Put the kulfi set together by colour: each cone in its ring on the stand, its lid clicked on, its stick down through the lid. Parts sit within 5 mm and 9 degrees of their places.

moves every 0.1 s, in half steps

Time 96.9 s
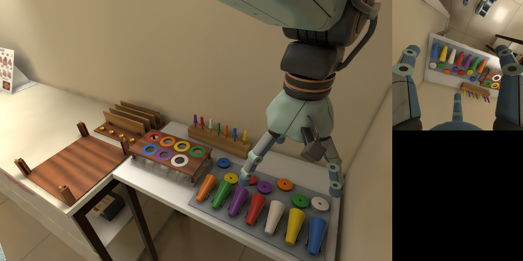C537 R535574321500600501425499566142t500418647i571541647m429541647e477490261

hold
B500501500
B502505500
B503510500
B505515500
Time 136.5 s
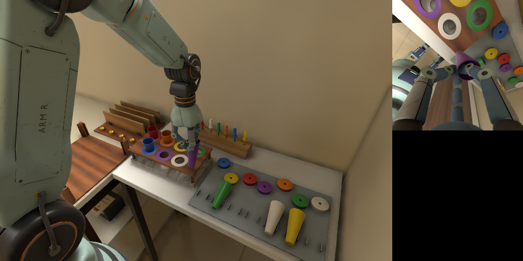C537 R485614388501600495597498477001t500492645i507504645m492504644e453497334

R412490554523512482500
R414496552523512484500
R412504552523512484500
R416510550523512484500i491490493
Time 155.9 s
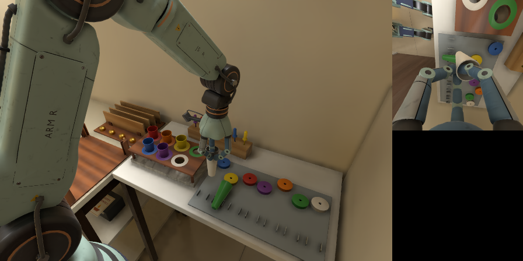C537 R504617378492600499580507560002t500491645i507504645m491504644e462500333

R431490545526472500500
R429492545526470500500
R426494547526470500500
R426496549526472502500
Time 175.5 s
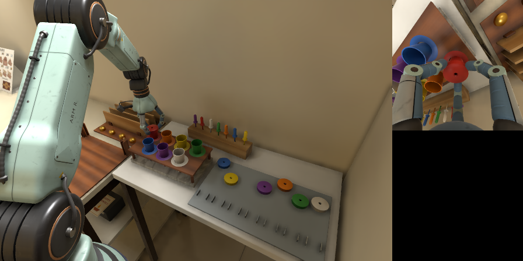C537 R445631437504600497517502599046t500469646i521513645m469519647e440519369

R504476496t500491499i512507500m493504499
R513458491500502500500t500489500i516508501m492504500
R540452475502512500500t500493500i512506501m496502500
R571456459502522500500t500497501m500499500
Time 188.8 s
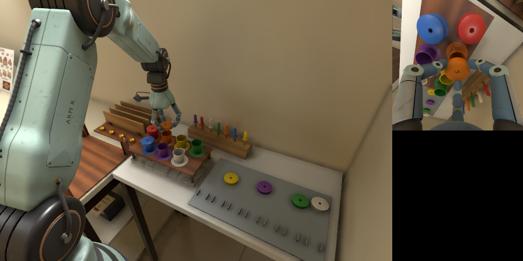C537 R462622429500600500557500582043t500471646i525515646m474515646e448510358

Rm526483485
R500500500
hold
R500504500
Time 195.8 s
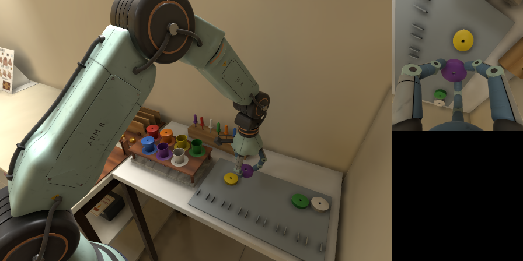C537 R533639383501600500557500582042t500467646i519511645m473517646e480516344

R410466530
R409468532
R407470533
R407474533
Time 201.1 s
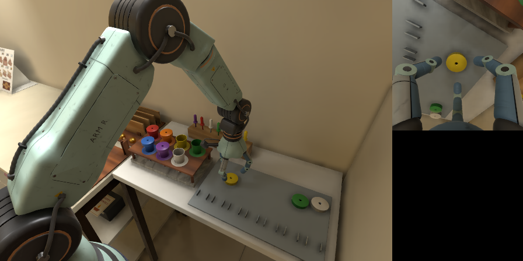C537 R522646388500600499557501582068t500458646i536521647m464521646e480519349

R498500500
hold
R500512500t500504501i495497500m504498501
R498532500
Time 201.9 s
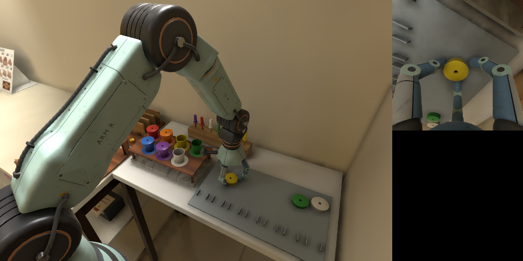C537 R522655388500600499557501582053t500465647i529517647m470517647e482525352

Rt500505500i495497500m505497500
Rt500500499i495497500m501500500
Ri495497500
Rt500505499i495497498m506496498
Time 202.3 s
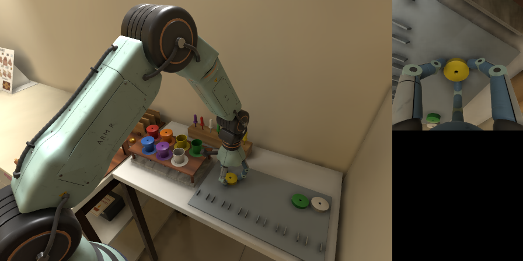C537 R521655388500600500557500582048t500467646i525514647m471517647e482525352

Rt500515496i486492493m517489493
R500484500t500523492i477487487m527484487
R498452502t500524491i475486486m529482485
R487428509
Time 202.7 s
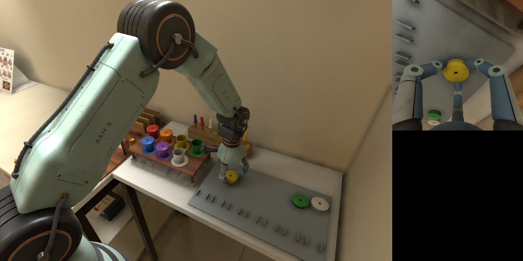C537 R521652388500600499557500582044t500469646i523513645m472517647e481522351

R472416520t500522491
R458414531i476487488
R443424540500500500500m528481485
R432438549
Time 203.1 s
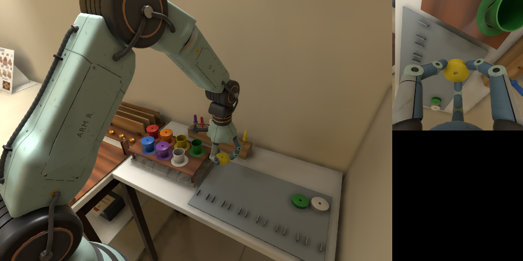C537 R512633395501600500557500582043t500470646i522513645m472517647e470511347

R426448555
R422460556
R420470558
R418476558
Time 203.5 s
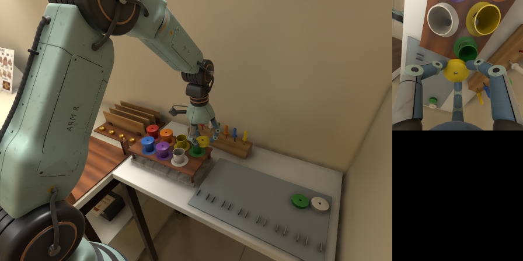C537 R495623407501600500557500582043t500470646i522513645m472517647e461507348

R415482560
R424492555i477488488m528480485
R439504546
R460508529
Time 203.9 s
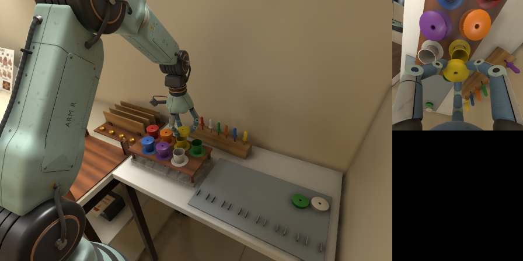C537 R479621419501600499557500582043t500470646i522513645m472517647e454508353

R483504511
hold
hold
hold
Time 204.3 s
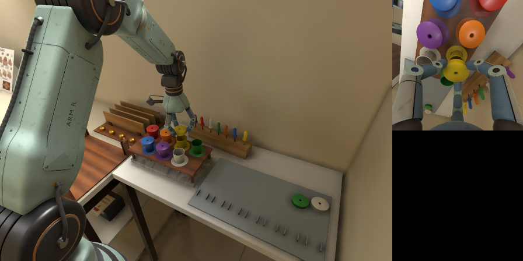C537 R476622420500600500557500582043t500470646i522513645m472517647e453509354

R500524500496500498500t500523491i476487488m529479484
R500544502492500497500
R500544502494500498500
R500534500
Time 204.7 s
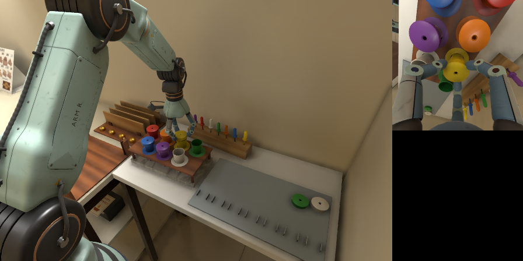C537 R476629420502600496557503582043t500470646i522513645m471516647e454513358

R500528498
R500522498
R500518500
Rt500523490i476485486m531483485
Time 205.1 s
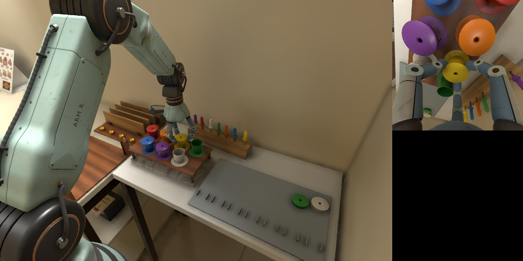C537 R476632420502600496557502582043t500470646i521513645m471516646e455514360

hold
hold
R500508498t500512496i487493494m516490494
R500500498t500500501i500500501m500499500
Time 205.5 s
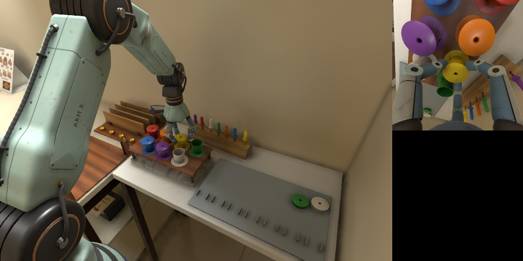C537 R476632420502600496557502582043t500470646i522513645m471517647e455514360

R500500500t500498500i501501500m498500500
R502496500t500496500i503502500m497501500
R506478496t500490499i512507500m492504500
R517458491t500489500i514508501m492505500
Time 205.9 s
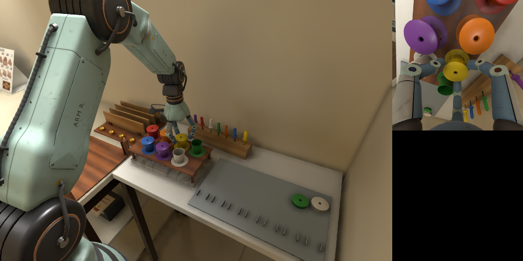C537 R477629420502600496557502582053t500464646i526515645m467518647e455513359

R546460473t500494500i510506501m496503500
R577474457500498500500i505502501m500501500
R594490449
R598498447502498500500
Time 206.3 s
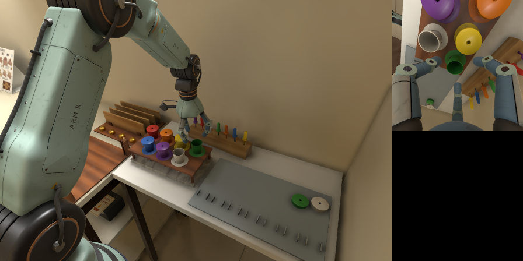C537 R491623412502600496556502583068t500458646i536521647m463521647e459510352

R596506447502498500500
R596510447500498500500
R596514447500498500500
R594516449500496500500
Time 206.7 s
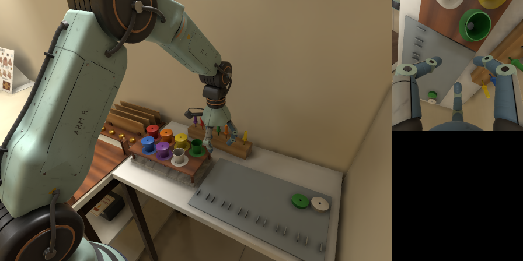C537 R513625400501600498555501584068t500458646i536521647m464521647e469511348

R594518449
R594518449
R594520447500498498500
R594522447
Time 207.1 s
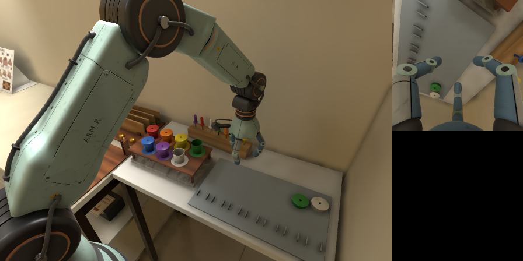C537 R534629389501600498553501585068t500458646i536521647m464521647e480516345

R594524447502498500500
R594524449
R594526449500498500500
R592528449500496498500
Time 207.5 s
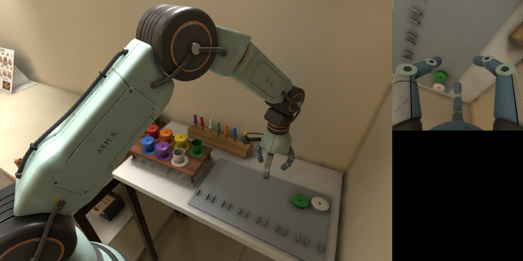C537 R555635377500600499552501586068t500458646i536521647m464521647e492526341

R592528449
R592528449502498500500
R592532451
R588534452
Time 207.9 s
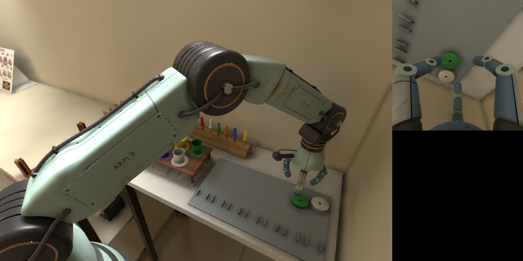C537 R575641366499600500550500587068t500458646i536521647m464521647e505539336

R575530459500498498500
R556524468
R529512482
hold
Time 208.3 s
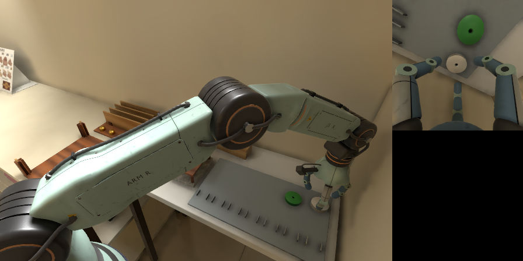C537 R588646359499600500549500587068t500458646i536521647m464521647e512552333

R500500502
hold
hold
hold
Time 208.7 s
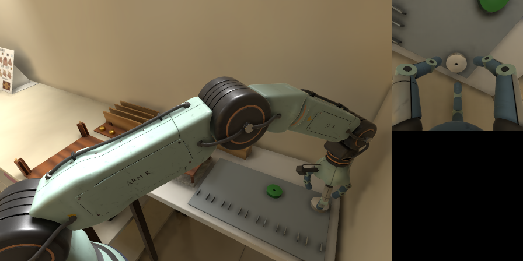C537 R588646359500600500549500587068t500458646i536521647m464521647e512552333

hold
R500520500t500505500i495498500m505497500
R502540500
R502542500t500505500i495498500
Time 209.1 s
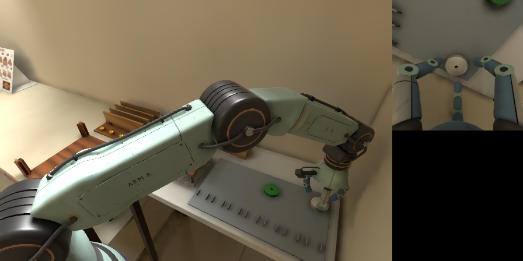C537 R588650359500600500549500587061t500461647i533519647m467520647e513555333

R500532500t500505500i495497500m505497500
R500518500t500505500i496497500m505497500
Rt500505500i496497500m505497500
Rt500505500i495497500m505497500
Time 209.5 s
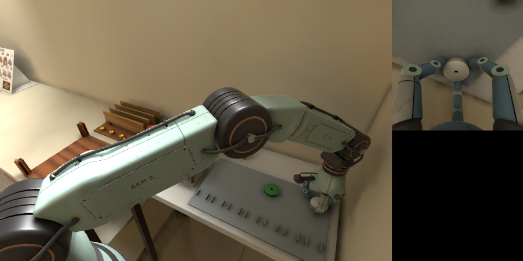C537 R588655359500600500549500587050t500467647i528516647m471517647e513557333

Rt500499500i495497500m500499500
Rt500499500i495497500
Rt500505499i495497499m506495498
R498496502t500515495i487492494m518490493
